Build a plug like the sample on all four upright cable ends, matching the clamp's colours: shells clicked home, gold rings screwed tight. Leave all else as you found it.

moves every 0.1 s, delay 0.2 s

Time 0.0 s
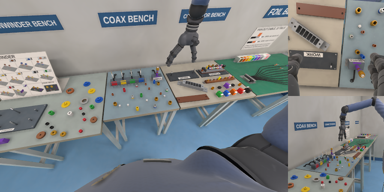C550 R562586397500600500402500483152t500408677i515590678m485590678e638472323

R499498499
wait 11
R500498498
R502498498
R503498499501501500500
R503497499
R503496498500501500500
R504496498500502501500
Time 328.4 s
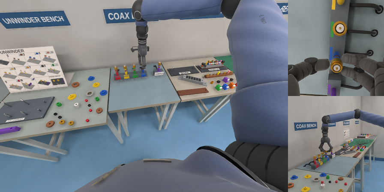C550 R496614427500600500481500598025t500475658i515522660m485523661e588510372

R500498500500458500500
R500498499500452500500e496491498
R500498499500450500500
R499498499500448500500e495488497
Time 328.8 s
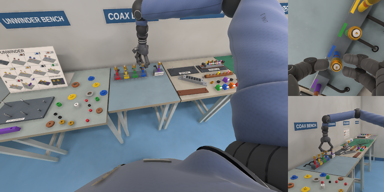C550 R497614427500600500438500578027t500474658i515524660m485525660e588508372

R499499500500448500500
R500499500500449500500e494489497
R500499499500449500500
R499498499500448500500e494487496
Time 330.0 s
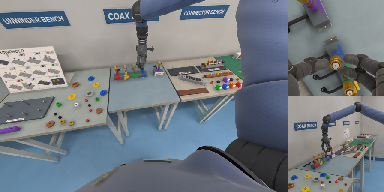C550 R496614428501600500477500403027t500474658i515524660m485525660e581491366

R499499499500448501500
R499500498500448501500e487485494
R500500498500447500500
R499499498500446500500
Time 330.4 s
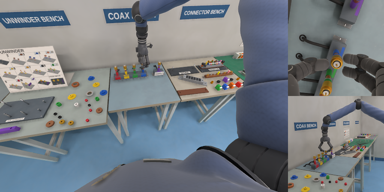C550 R496614428500600500550500414027t500474658i515524660m485525660e576483364

R499500498500446500500
R499500499500446500500e484486493
R499500498500446501500
R499499498500448501500
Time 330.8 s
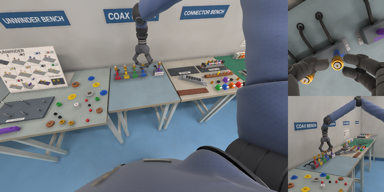C550 R496614427501600500597499474027t500474658i515524660m485525660e570476360

R499500497500450500500t500499501
R498500497500464500500
R499499498500484500500
hold
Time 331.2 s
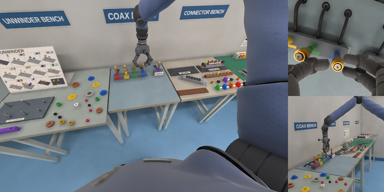C550 R496615427500600500589500545027t500475658i515524660m485525660e564470357

R500499499
Rt500502500i500498500m500499500
Rt500505500i500495500m500495500e502506505
Rt500505500e505509506
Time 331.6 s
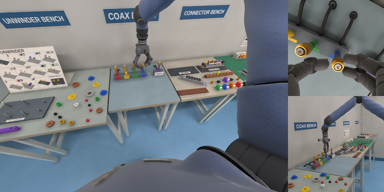C550 R496615427500600500586500551027t500474659i515524660m485525660e563469356

Rt500504500i500499500m500495500
Rt500503500i500501500m500495500
R499498499500501500500t500503500m500495500e502506505
R499498498500503499500t500499500i500499500m500499500e506510507
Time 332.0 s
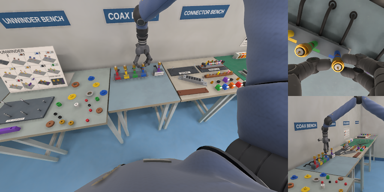C550 R496615427500600500586500551018t500480659i515521660m485520660e565470357

R499499499500513499500t500503497i500495498m500496498e513518511
R499499500500525500500t500508494i500491496m500492495
R499499500501538500500t500513492i500487494m500488494
R498498499501547500500t500513492i500487493m500488493
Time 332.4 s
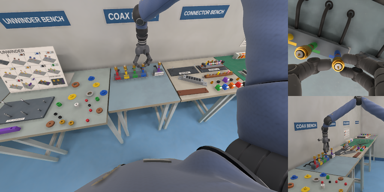C550 R496615427500600500592500539016t500481658i515520660m485518660e568474359

R498498499500552500500i500487494
R499498499500553500500t500514492i500486493m500487493
R499498499500553500500e509519509
R499498499500554500500
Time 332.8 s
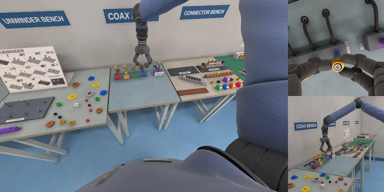C550 R496615427500600500596500474014t500482657i515520660m485517660e574481362

R499498498500554500500
R499498498500553500500
R499498497501553500500e509519508
R499497497501553500500
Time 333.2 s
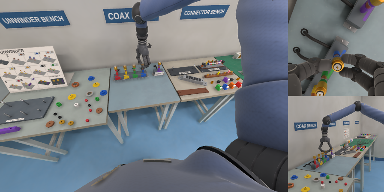C550 R496615428500600500551500414014t500482657i515519660m485517660e579488365

R499497497500551500500
R499497497500551500500e506517506
R499497496501551500500
R498497496501551499500
